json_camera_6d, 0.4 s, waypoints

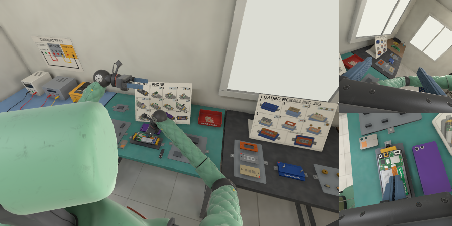R -148 144 1122, -44 56 70, 29 -65 71, 2. L -130 -146 842, 99 13 -2, -7 39 -92, 110. Base. Camera 916, -4 -74 -67
{"right": {"position": [-0.148, 0.144, 1.122], "rotation": [-0.850, -0.512, -0.123, 0.288, -0.647, 0.706], "gripper": 0.002}, "left": {"position": [-0.130, -0.146, 0.842], "rotation": [0.114, -0.910, -0.399, -0.075, 0.392, -0.917], "gripper": 0.110}, "base": [0.000, 0.000, 0.000]}

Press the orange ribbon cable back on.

{"right": {"position": [-0.147, 0.147, 1.125], "rotation": [-0.850, -0.512, -0.123, 0.289, -0.649, 0.704], "gripper": 0.006}, "left": {"position": [-0.131, -0.146, 0.842], "rotation": [0.114, -0.910, -0.398, -0.074, 0.392, -0.917], "gripper": 0.110}, "base": [0.000, 0.000, 0.000]}
